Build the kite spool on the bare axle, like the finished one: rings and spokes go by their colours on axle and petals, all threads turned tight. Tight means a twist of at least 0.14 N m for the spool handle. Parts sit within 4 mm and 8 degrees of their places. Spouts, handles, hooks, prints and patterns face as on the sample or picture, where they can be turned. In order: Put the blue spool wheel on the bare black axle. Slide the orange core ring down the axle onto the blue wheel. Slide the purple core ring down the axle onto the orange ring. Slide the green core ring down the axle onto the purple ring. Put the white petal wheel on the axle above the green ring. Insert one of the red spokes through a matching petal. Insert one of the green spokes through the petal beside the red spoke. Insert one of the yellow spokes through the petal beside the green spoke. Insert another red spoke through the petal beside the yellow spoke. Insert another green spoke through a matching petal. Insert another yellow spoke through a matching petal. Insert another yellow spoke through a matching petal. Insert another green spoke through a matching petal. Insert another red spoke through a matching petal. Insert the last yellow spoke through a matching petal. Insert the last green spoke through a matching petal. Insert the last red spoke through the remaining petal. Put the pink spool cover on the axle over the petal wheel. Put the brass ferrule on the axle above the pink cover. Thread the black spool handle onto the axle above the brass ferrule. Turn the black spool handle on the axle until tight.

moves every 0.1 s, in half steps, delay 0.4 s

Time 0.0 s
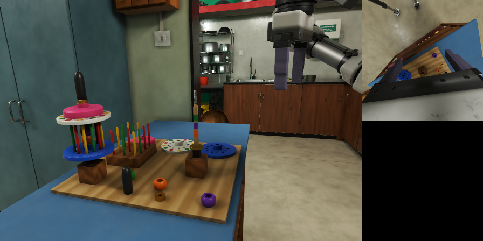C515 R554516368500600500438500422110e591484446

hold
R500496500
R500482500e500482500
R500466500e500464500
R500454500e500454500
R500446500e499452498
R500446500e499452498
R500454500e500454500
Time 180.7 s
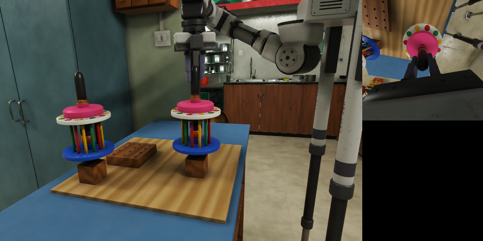C515 R510517422499600501600501509026e541464507

hold
R500504500500500500500
hold
hold
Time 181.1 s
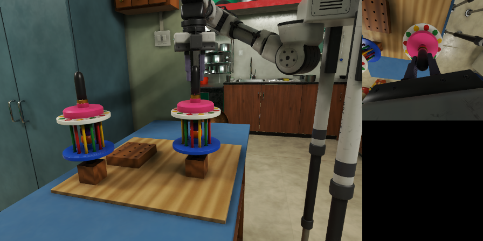C515 R510517423500600501600500508026e541464507

R500500500500478500500
R500500500500436500500
R500500500500406498500
R500500502500398498500
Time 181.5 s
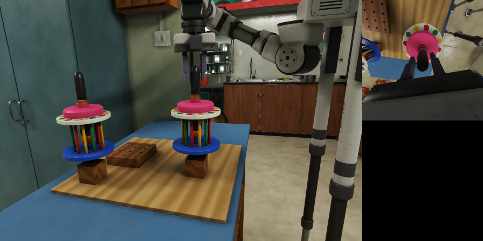C515 R510517423500600501600500508038e541464507

R498500502500396500500e472554499
R500500500500396500500e486528500
R500500500500396500500e496508498
R500500500500398500500e502496500
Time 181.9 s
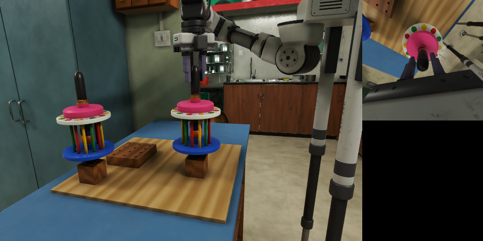C515 R510517423500600501578499563038e537472507

R500500500500398500500e498504500
R500500500500396500500e500498500
R500500500500396500500e502496500
R500500500500396500500e502496500
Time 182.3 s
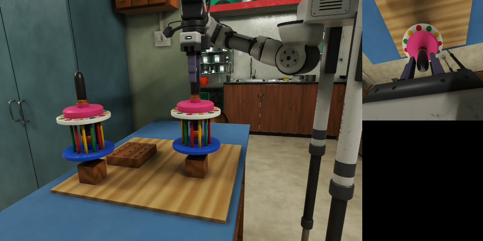C515 R509517423500600501502499600038e535476507

R500500500500396498500e500502502
R500500500500396498500e500502502
R500500500500398500500e498504500
R500500500500398500500e498504500
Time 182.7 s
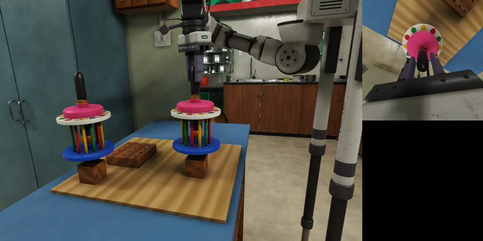C515 R510517423500600501431499573038e535476507

R500500500500396500500e504492500
R500500500500396498500e500502502
R500500500500396498500e500500500
R500502500500396500500e500502500
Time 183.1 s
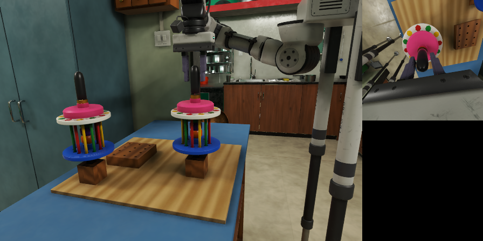C515 R509517423500600501400500505038e534476507

R500500500500396500500e504494502
R500500500500396500500e498504500
R500500500500398498500e500498500
R500500500500398498500e496506500
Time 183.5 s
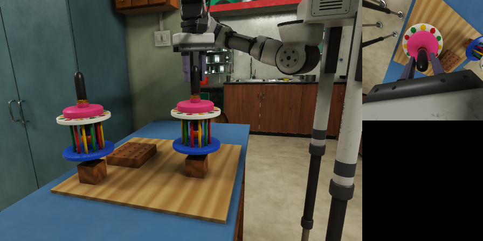C515 R509517423500600501419501441038e535476507

R500500500500396500500e500500500
R500500498500396500500e502496500
R500500500500420500500e508486500
R500500500500460500500
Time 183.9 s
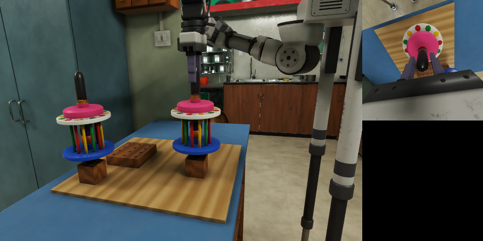C515 R509517423500600501483501401038e534476507

hold
hold
R500500500500502500462
hold
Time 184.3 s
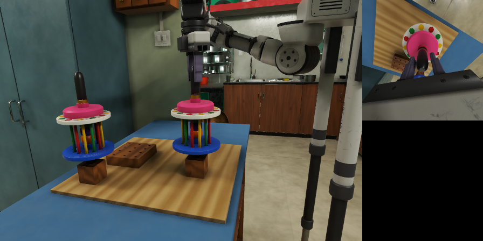C515 R510517423499600501539501408038e535475507

hold
hold
hold
hold
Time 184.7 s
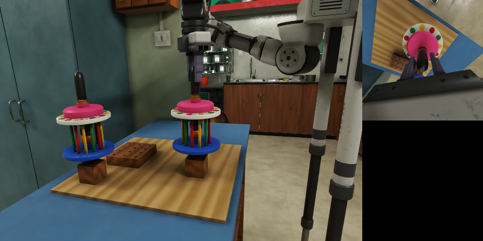C515 R510517423499600501538501408038e535475507

R500500500500522500500
R500500500500564500500
R500500500500596500500e526448499
R500500500500604500500e516468499
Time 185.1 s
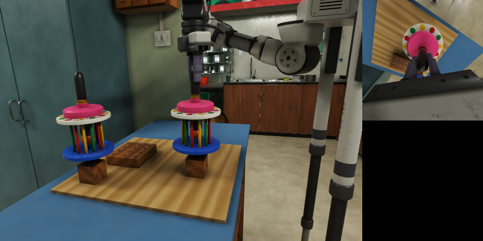C515 R510517423499600501538501408026e535475507

R500500500500604500500e508486498
R500500500500606500500e500500500
R500500500500606500500e498504500
R500500500500604502500e500500500
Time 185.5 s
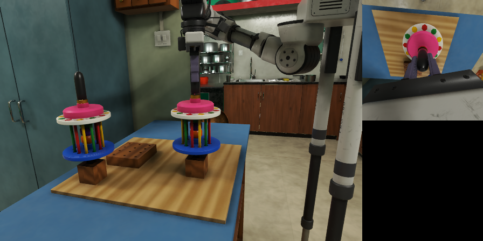C515 R510517423500600501479501402026e539468507

R500500500500606502500e498504500
R500500500500606500500e500498498
R500500500500606500500e498502498
R500500500500606502500e498504500
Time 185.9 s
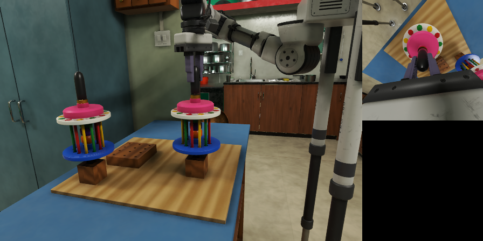C515 R510517423500600501411500454026e539468507

R500500500500604502500e500500498
R498500500500604500500e504492498
R498500500502606500500e504490498
R500500500502606502500e498502500
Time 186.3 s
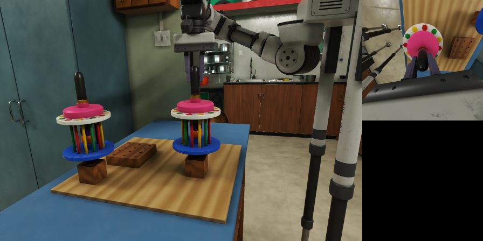C515 R510518423500600501402500522026e539468507

R500500500502606502500e500498500
R500500500502606500500e498500500
R500500500502606500500e498500500
R500500500502604502500e500498500
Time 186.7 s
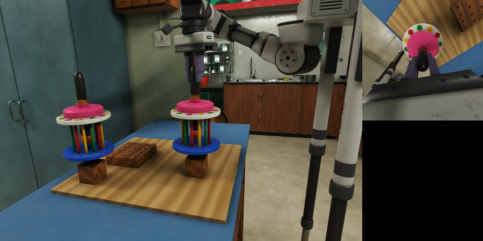C515 R510518423500600501455499589026e539468507

R500500500502604500500e498502500
R500500500500606500500e500498498
R500500500502606500500e498500500
R500500500502606500500e506486498
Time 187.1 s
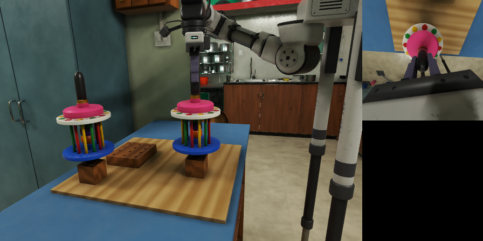C515 R510518422500600501521499598026e539468507

R500500500500606500500e506490498
R500502500500606500500e508486498
R500502500500582500500
R500500500500540500500
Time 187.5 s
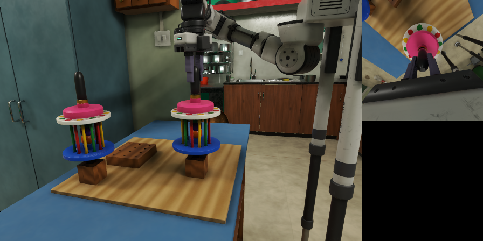C515 R510518422500600501584500554026e539467507

hold
hold
R500500500500500500512
hold
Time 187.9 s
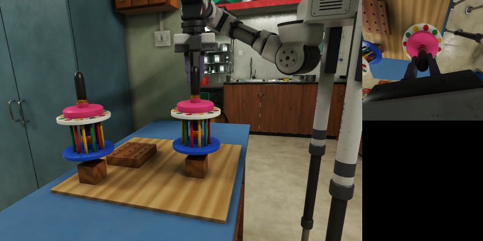C515 R510518423500600501600500500026e542463507

hold
hold
R500500500500492500500
R500500500500456500500e484528503
R500500500500418500500
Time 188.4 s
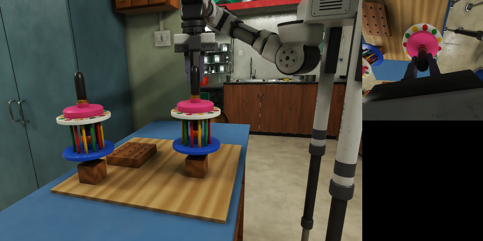C515 R510518423500600501600500499038e542463507

R500502502500398498500
R500500502500394498500
R500500500500394500500
R500500500500396500500e490518498
